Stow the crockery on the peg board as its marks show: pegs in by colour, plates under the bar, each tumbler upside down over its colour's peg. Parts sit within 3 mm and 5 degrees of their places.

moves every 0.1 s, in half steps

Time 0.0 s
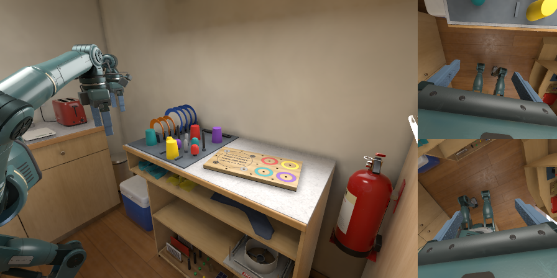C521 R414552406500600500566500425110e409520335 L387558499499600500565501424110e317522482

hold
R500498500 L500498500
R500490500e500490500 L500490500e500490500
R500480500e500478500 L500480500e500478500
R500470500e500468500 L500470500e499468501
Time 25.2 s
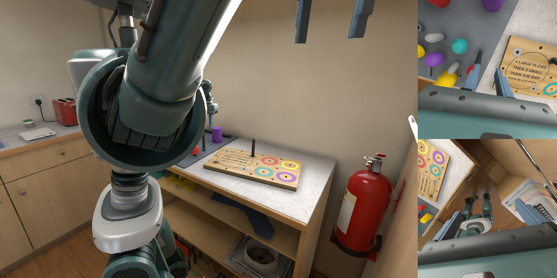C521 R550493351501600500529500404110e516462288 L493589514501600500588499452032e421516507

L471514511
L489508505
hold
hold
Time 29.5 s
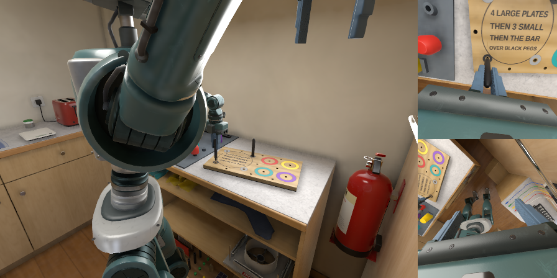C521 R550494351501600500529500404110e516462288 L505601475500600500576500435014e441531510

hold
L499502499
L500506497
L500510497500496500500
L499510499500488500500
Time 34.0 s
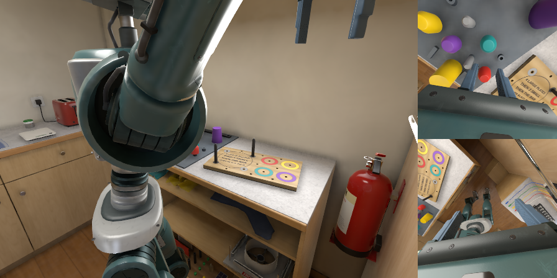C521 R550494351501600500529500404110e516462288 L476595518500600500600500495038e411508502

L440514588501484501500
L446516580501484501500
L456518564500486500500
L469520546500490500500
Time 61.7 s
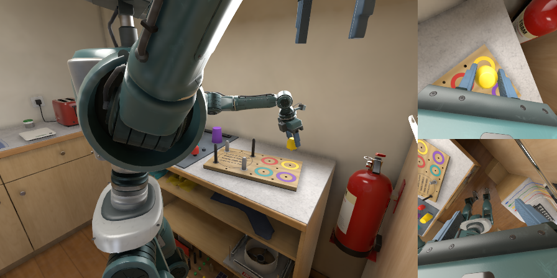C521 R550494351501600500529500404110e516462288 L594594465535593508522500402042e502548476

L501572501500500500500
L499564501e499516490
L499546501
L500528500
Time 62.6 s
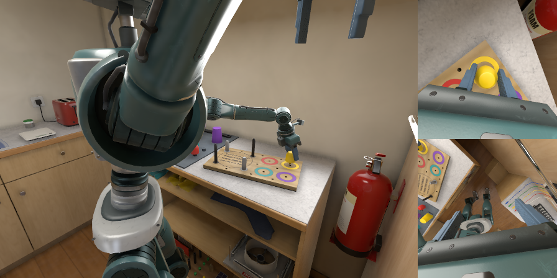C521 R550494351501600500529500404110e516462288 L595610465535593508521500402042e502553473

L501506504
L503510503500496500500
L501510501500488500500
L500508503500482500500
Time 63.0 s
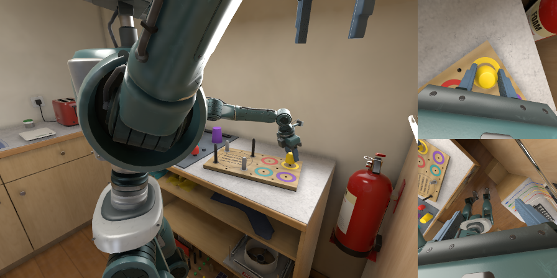C521 R550494351501600500529500404110e516462288 L595612466535593510527500404042e503553472

L499510501500482500500
L500510500500482500500
L499510501500480500500
L499512501500480500500
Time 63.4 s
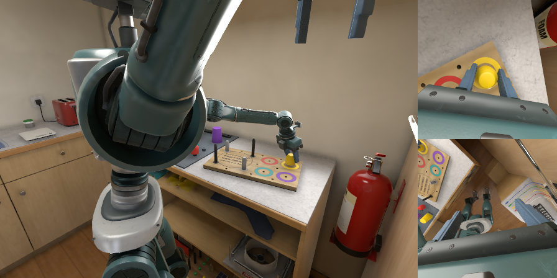C521 R550494351501600500529500404110e516462288 L595614467533593515540500408042e503554470

L499512501500482500500
L499510501499482501500
L499510501499482501500
L497508500500484500500
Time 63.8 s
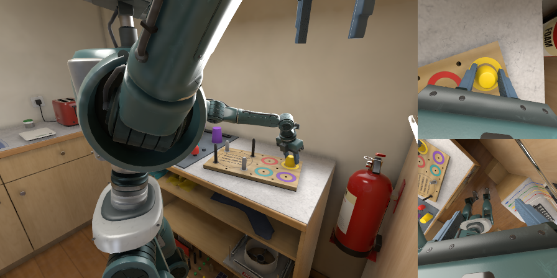C521 R550494351501600500529500404110e516462288 L595616467531593519552500415042e505555467

hold
L499504499
hold
hold
L500500500500500500500
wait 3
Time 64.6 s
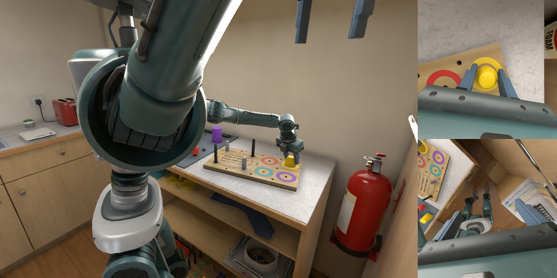C521 R550494351501600500529500404110e516462288 L595616467531593520554500416042e505555467

L500500500500500500516
hold
hold
hold
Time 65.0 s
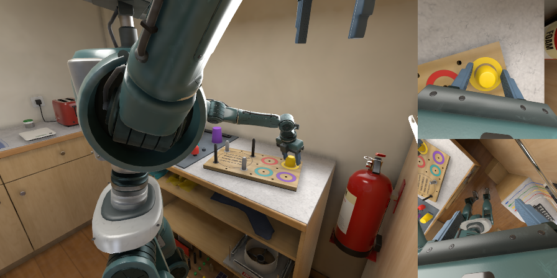C521 R550494351501600500529500404110e516462288 L595616467531593520554501416058e505555467

L500496500
L500490500
L500474500499500501500
L499454499
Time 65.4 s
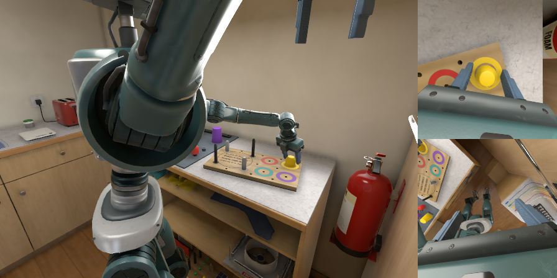C521 R550494351501600500529500404110e516462288 L595615467531593520554501416058e505554467

L499434499
L499422501
L490420504
L474432508499500501500
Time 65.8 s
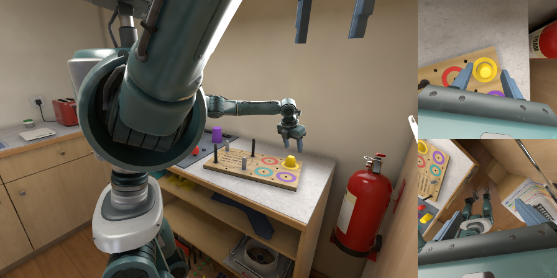C521 R550494351501600500529500404110e516462288 L594599467530593520554500416058e504550472

L453452515497500503500
L429474521496500507500e451502558
L409492526494500508500
L398502529494500508500
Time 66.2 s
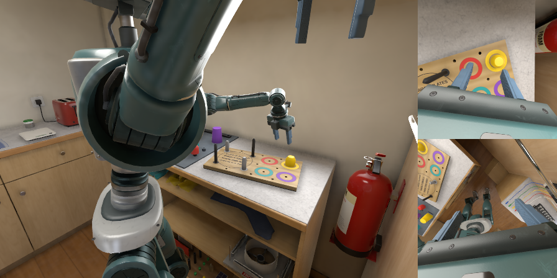C521 R550494351501600500529500404110e516462288 L580591471527595517554500416058e495550484

L393506530494500508500
L392508532496500510500
L390508533494498511500
L389508532493498510500
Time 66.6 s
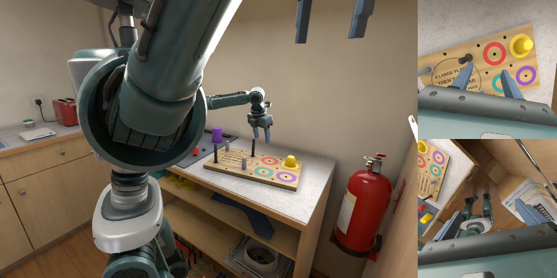C521 R550494351501600500529500404110e516462288 L558592478521597514554500416058e477552496

L389508532493500510500e404482548
L390506530494500508500e403472543
L392506532494498508500e403464538
L392508532493498510500e402456531
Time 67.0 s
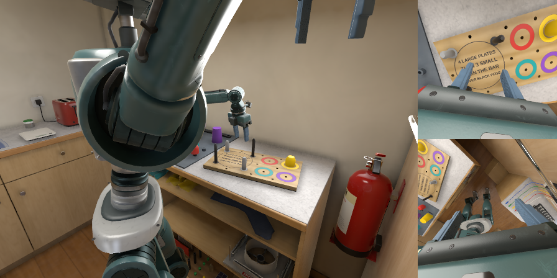C521 R550494351501600500529500404110e516462288 L537593483516598510554500416058e456547505

L392508532494500511500e400444526
L392506532496500510500
L392506532494500508500
L393504530494500508500
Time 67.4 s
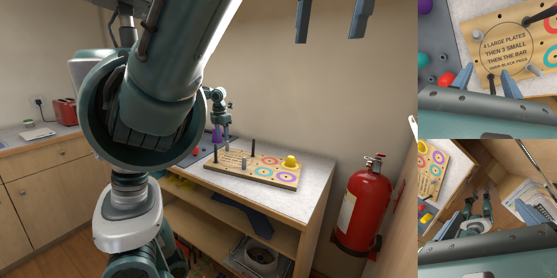C521 R550494351501600500529500404110e516462288 L514595490510599507555500416058e435532509

L393504530494500508500
L392506532493498510500
L396508530494498508500
L410514528496500507500
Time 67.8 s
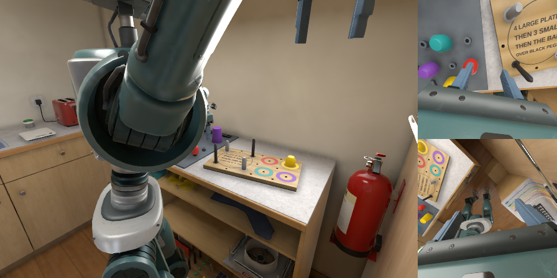C521 R550494351501600500529500404110e516462288 L492596497504600502555500417058e421508506

L429524521497500506500
L454534513497500506500
L474536508
L490530504
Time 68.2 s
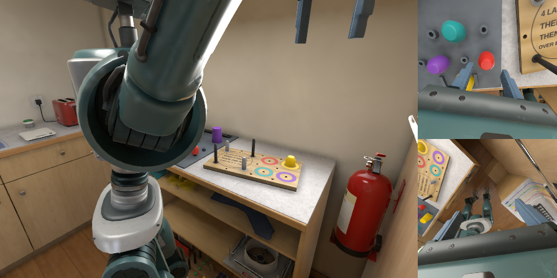C521 R550494351501600500529500404110e516462288 L479601500500600499555500417058e418502504

L497520500
hold
hold
hold
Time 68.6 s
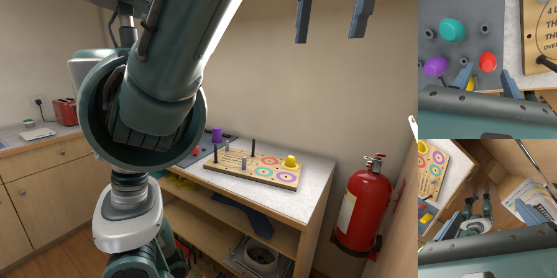C521 R550494351501600500529500404110e516462288 L478604500500600499555500417058e419503505

L501504501
L501512501
L501524501
L501534501
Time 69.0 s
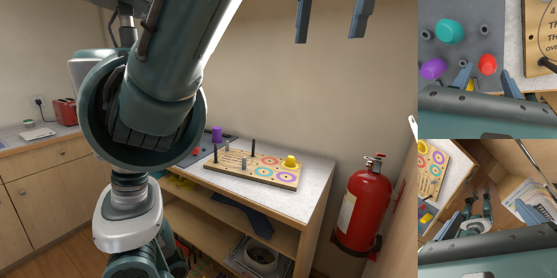C521 R550494351501600500529500404110e516462288 L478608501500600499555500416058e420505506

L500538500
L500538500
L500530500
L500520500
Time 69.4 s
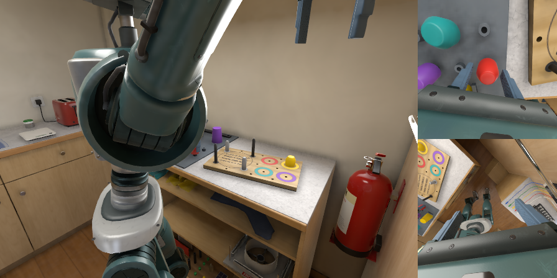C521 R550494351501600500529500404110e516462288 L478615501500600499555500416058e422511507

hold
L500502500
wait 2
L500500500500500500460
L500500500500500500460
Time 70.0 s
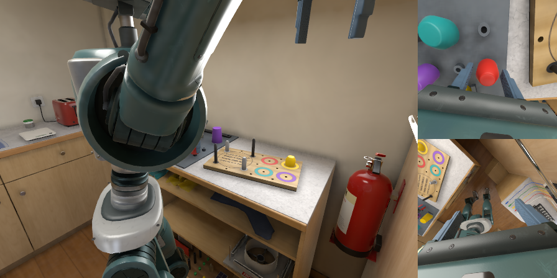C521 R550494351501600500529500404110e516462288 L478616501500600499555500416056e422512507

L500500500500500500460
L500500500500500500460
L500500500500500500490
L500500500500500500490
L500494500500500500490
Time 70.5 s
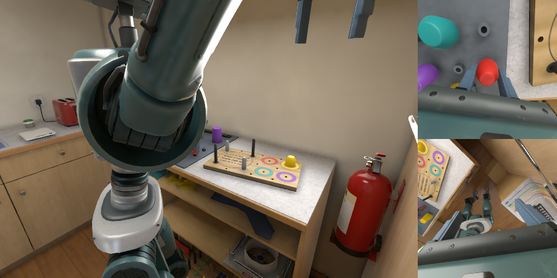C521 R550494351501600500529500404110e516462288 L478616501500600499555500416042e422512507

L500484500
L503466500
L506448500
L518438496
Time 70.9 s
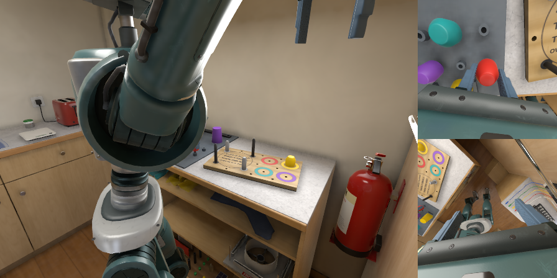C521 R550494351501600500529500404110e516462288 L478611501500600499555500417042e421507506

L537438489500502500500
L561448483500506500500
L584464478500508500500
L600474474500508500500
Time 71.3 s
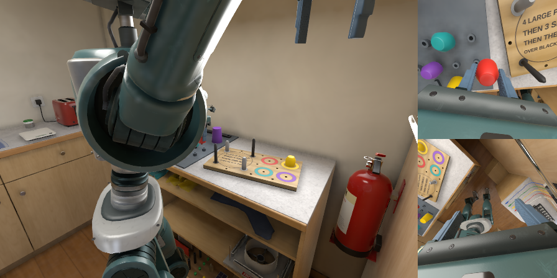C521 R550493351501600500529500404110e516462288 L491598497500600500552500415042e423513508

L607478472500508500500
L609478472500508500500e588614505
L609478472500508500500
L609478472500508500500
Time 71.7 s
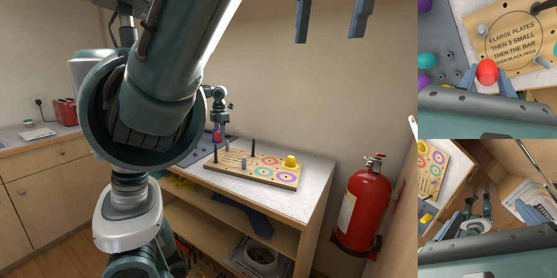C521 R550493351501600500529500404110e516462288 L514593492499600499547500412042e441537509

L608480471500508500500
L607480470501508499500
L607480470501510499500
L607478472501510499500
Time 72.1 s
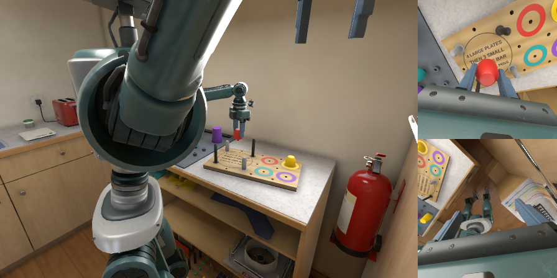C521 R550494351501600500529500404110e516462288 L534590486499600500542500409042e465547503

L608478471501508499500
L608480471501508499500
L607482472500508500500
L595490475499508499500
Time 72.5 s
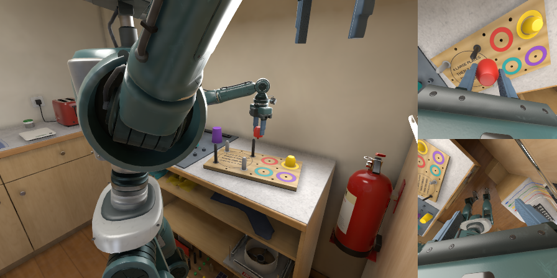C521 R550494351501600500529500404110e516462288 L559585480499600500536500407042e488546492

L577506482500506497500
L553530488
L528554495501502499500
L513570499
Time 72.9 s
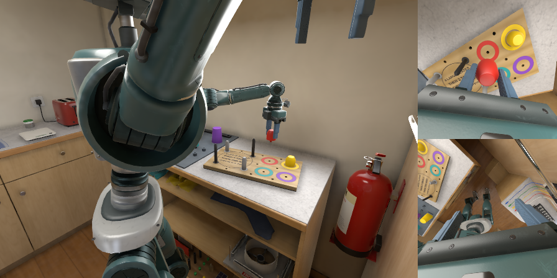C521 R550494351501600500529500404110e516462288 L571588477500600500533500406042e498545483

L503576500
L500574500
L500566500e496518493
L500552500
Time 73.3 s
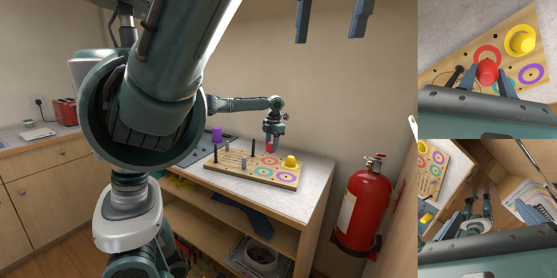C521 R550494351501600500529500404110e516462288 L572605477500600500533500405042e497550481

L500536500
L499520501
hold
L500500500
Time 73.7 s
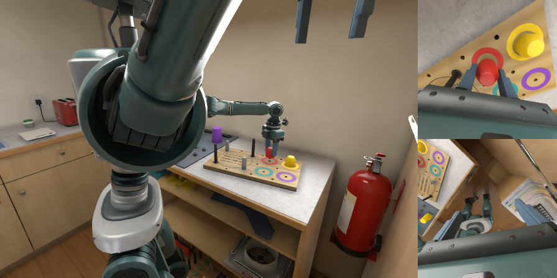C521 R550494351501600500529500404110e516462288 L572611477500600500533500405042e497552480

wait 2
L500502500
L499506499
L499510499500496500500
L500510497500488500500
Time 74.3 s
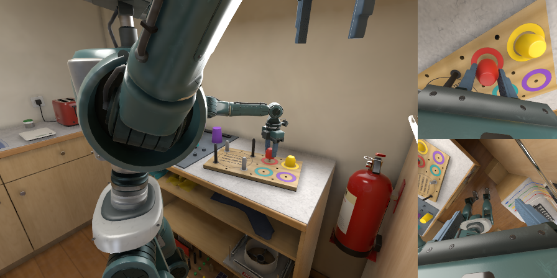C521 R550494351501600500529500404110e516462288 L572612477500600500534500406042e497552480

L500512500500484500500
L500512500500482500500
L500510500500480500500
L500510500500480500500
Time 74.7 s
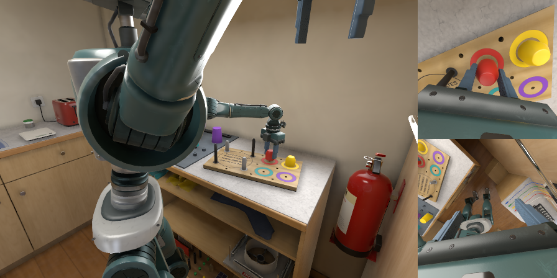C521 R550493351501600500529500404110e516462288 L572614476500600500547500412042e497553479

L500512500500482500500
L500514500500482500500
L500510500500480500500
L499510499500480500500
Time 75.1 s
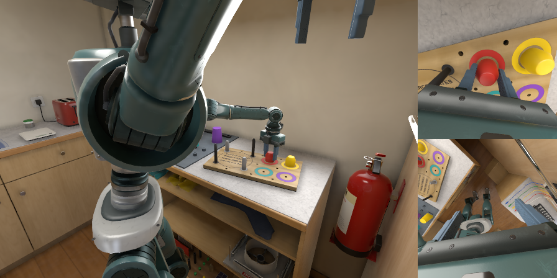C521 R550494351501600500529500404110e516462288 L572616476500600500558501418042e497555478

L499508499500486500500
hold
hold
L501504499499500501515
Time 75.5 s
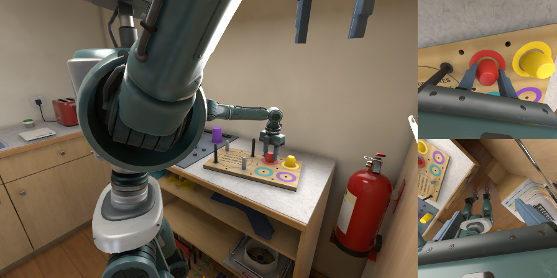C521 R550493351501600500529500404110e516462288 L572617477500600500563500422043e497555477

hold
L500502500500500500500
hold
L499498501
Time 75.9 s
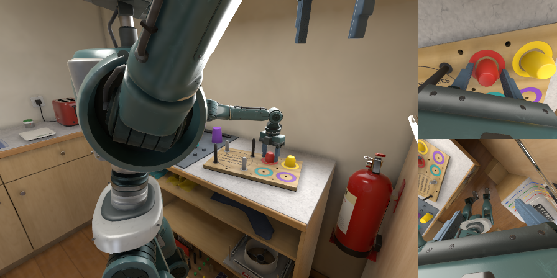C521 R550493351501600500529500404110e516462288 L572618476500600500563500422057e497555477

L500490500
L500478500
L500458500
L500440500
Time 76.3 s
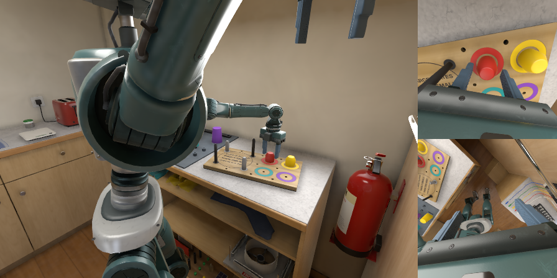C521 R550494351501600500529500404110e516462288 L572613476500600500563500422057e497554478

L500426500
L496422501
L483428505
L466444513
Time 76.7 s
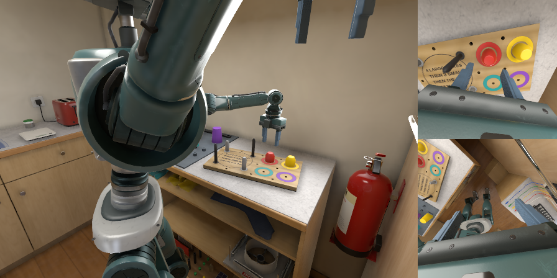C521 R550494351501600500529500404110e516462288 L569596477500600500563500422057e496550483

L442468523
L422486531e427506557
L407500536e411506560
L399506539
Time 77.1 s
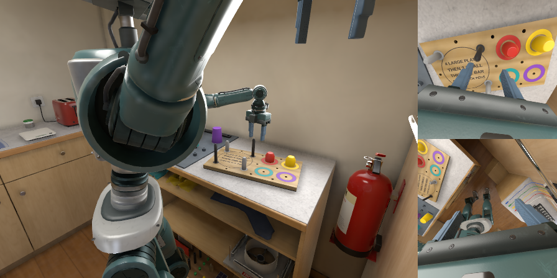C521 R550494351501600500529500404110e516462288 L555593483500600500563500422057e482550494

L396510539
L396510539499498501500
L396510539
L395510540
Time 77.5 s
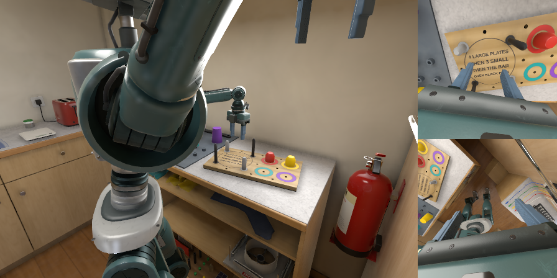C521 R550494351501600500529500404110e516462288 L533595491500600500564500423057e460549504

L396510539500500500500
L396510539
L396510539
L396508539
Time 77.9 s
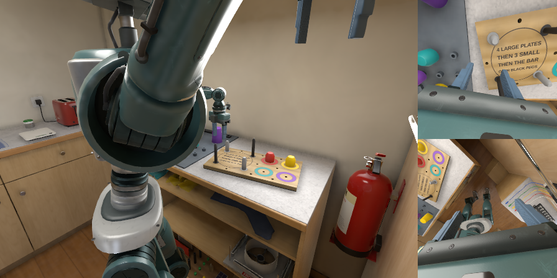C521 R550494351501600500529500404110e516462288 L508597500500600500563500423057e437536509

L396508539500498500500
L397508540
L397508540
L397508540e460392472
